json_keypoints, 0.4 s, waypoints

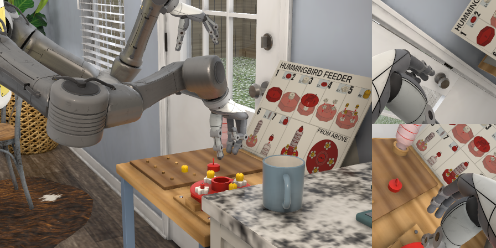R 652 -269 106, -1 0 -100, 78 62 -1, 36, tips 14 24 135, 26 77 135, 7 77 135, -11 44 71. L 697 212 313, 18 26 -95, -98 3 -18, 104, tips 9 10 133, 25 -112 135, 6 -113 135, -11 -113 131. Base. Camera 279 -1519 508, 21 95 -25, 98 -22 -1
{"right": {"points": [653.5, -268.8, 225.5, 630.4, -286.8, 105.8, 674.5, -252.0, 105.2], "thumb": [14.2, 24.4, 134.8], "index": [25.8, 76.6, 135.4], "middle": [7.3, 77.1, 135.2], "ring": [-10.9, 43.6, 71.1]}, "left": {"points": [674.8, 180.6, 427.0, 636.1, 214.5, 302.2, 757.7, 210.4, 324.7], "thumb": [8.8, 9.9, 133.1], "index": [24.9, -112.5, 134.8], "middle": [6.5, -112.5, 135.3], "ring": [-11.4, -113.2, 131.3]}, "base": [0.0, 0.0, 0.000]}

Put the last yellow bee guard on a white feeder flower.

{"right": {"points": [604.5, -177.0, 211.1, 576.6, -182.3, 91.2, 631.6, -171.8, 91.0], "thumb": [14.2, 24.3, 133.8], "index": [25.8, 76.7, 135.3], "middle": [7.3, 77.2, 135.1], "ring": [-10.9, 43.9, 70.4]}, "left": {"points": [676.3, 180.5, 425.9, 637.4, 214.4, 301.1, 759.0, 210.3, 323.4]}, "base": [0.0, 0.1, 0.000]}
